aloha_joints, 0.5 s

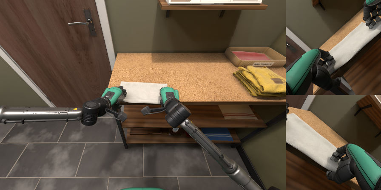R joints 20 25 -37 118 -17 -66 49, 536 -99 806, 41 -2 -91, 91 -1 41, 35, tips 15 23 124, 21 71 126, 4 74 126, -12 68 122, -27 73 109. L joints 91 53 -115 118 -5 -48 99, 537 106 802, 40 -12 -91, -87 27 -42, 47, tips 15 -18 124, 21 -78 125, 3 -81 125, -12 -76 122, -28 -90 109. Torso joints 209. Base. Head 0 38. Camera 158 0 1256, 68 0 -74, 0 -100 0
[1.595, 0.927, -2.014, 2.061, -0.089, -0.834, 1.735, 0.48, 0.015, -0.018, 0.124, 0.021, -0.078, 0.125, 0.003, -0.081, 0.125, -0.012, -0.076, 0.122, -0.028, -0.090, 0.109, 0.343, 0.442, -0.647, 2.060, -0.304, -1.143, 0.856, 0.36, 0.015, 0.023, 0.124, 0.021, 0.071, 0.126, 0.004, 0.074, 0.126, -0.012, 0.068, 0.122, -0.027, 0.073, 0.109, 0.209, 0.000, 0.000, 0.000, 0.000, 0.661]

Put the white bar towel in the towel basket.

[1.594, 0.936, -2.013, 2.091, -0.084, -0.856, 1.727, 0.36, 0.015, -0.023, 0.124, 0.021, -0.070, 0.125, 0.004, -0.074, 0.125, -0.012, -0.067, 0.122, -0.027, -0.090, 0.109, 0.327, 0.449, -0.646, 2.091, -0.307, -1.161, 0.854, 0.17, 0.015, 0.031, 0.125, 0.021, 0.059, 0.126, 0.004, 0.064, 0.126, -0.012, 0.058, 0.122, -0.028, 0.063, 0.109, 0.209, 0.000, 0.000, 0.000, -0.001, 0.661]
